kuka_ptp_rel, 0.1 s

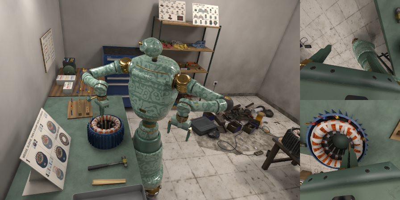R joints 72 47 -72 120 119 -122 129, 396 -190 993, 0 0 -100, -28 -96 0, 3. L joints 69 82 -62 130 126 -114 84, 338 358 1040, -1 -1 -100, 0 -100 1, 110. Torso joints 371. Base. Camera 1245 585 1772, -78 -38 -49, -49 86 11

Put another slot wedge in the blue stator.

R: PTP_REL {A1 -0.32, A2 0.00, A3 -0.10, A4 0.11, A5 -0.47, A6 0.24, A7 0.19}
R: GRIP(0.0)
